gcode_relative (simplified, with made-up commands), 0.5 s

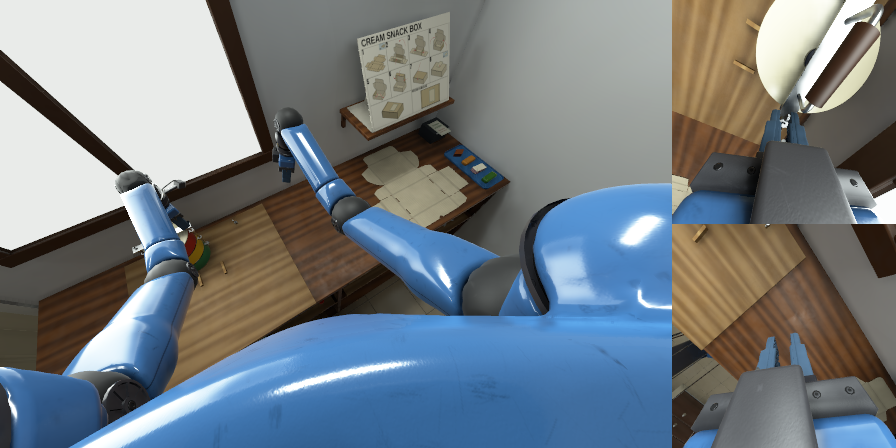R 669 15 317, 6 21 -98, 98 -20 1, 20. L 620 416 230, 0 0 -100, 81 58 0, 13. Base. Camera 94 -17 933, 48 -13 -87, -25 -97 0

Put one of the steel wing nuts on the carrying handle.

T2 G91 G1 X3.3 Y0.3 Z-0.1 A-0.2 B0.0 C-45.9 S0.0
